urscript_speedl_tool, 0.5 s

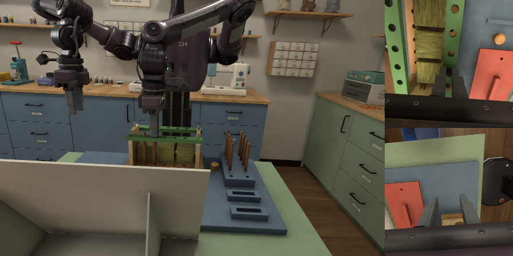R -353 196 692, 0 100 0, 2 0 100, 36. L -105 250 663, 0 100 0, -2 0 -100, 9. Base. Camera 409, 2 33 94, 100 -5 0

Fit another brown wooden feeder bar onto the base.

speedl(in_tool([0.000, 0.000, 0.000, 0.00, 0.00, 0.00]), a=5) # right
rq_move(171) # right
speedl(in_tool([0.000, 0.001, 0.004, 0.01, 0.00, 0.00]), a=5) # left
rq_move(205) # left
set_base([0.000, 0.000, 0.000])
